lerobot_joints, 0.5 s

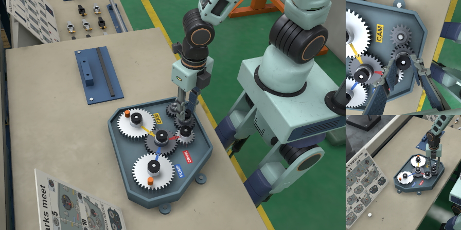R joints -12 9 -20 145 6 26 -127, 299 -32 101, 0 0 -100, -91 -41 1, 32. Torso joints 405. Base. Camera 605 551 828, -27 -60 -75, -94 34 7
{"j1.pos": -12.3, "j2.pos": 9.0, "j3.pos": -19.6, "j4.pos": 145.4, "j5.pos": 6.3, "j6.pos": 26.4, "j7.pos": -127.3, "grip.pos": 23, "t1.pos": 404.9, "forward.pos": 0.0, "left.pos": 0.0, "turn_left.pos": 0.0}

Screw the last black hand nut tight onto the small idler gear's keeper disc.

{"j1.pos": -12.3, "j2.pos": 9.0, "j3.pos": -19.6, "j4.pos": 145.4, "j5.pos": 6.3, "j6.pos": 26.4, "j7.pos": -127.3, "grip.pos": 13, "t1.pos": 404.9, "forward.pos": 0.0, "left.pos": 0.0, "turn_left.pos": 0.0}
